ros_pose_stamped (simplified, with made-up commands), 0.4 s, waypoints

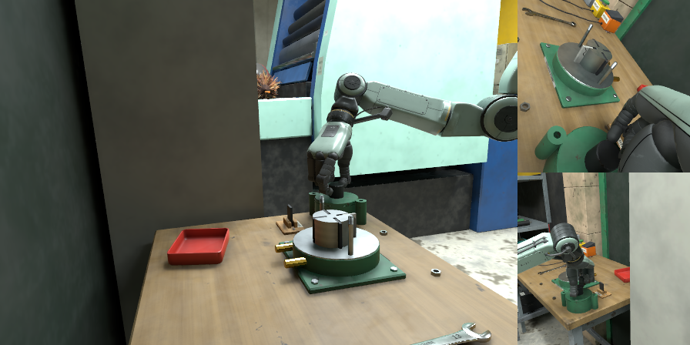R 614 -111 883, 0 0 -100, 74 67 0, 27, tips 22 24 129, 22 88 130, 8 52 86, -14 50 75. Camera 896 643 1110, -14 -97 -21, -99 15 -5
pose: {position: {x: 0.6138, y: -0.1106, z: 0.8829}, orientation: {x: -0.403, y: -0.915, z: -0.001, w: 0.000}}
gripper: {position: 0.0268}
thumb: {thumb_x: 0.0221, thumb_y: 0.0242, thumb_z: 0.1288}
index: {index_x: 0.0221, index_y: 0.0883, index_z: 0.1301}
middle: {middle_x: 0.0083, middle_y: 0.0519, middle_z: 0.0860}
ring: {ring_x: -0.0136, ring_y: 0.0498, ring_z: 0.0755}

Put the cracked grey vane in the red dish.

pose: {position: {x: 0.6138, y: -0.1106, z: 0.8849}, orientation: {x: -0.403, y: -0.915, z: -0.001, w: 0.000}}
gripper: {position: 0.0249}
thumb: {thumb_x: 0.0221, thumb_y: 0.0266, thumb_z: 0.1289}
index: {index_x: 0.0221, index_y: 0.0867, index_z: 0.1301}
middle: {middle_x: 0.0083, middle_y: 0.0527, middle_z: 0.0892}
ring: {ring_x: -0.0136, ring_y: 0.0485, ring_z: 0.0797}
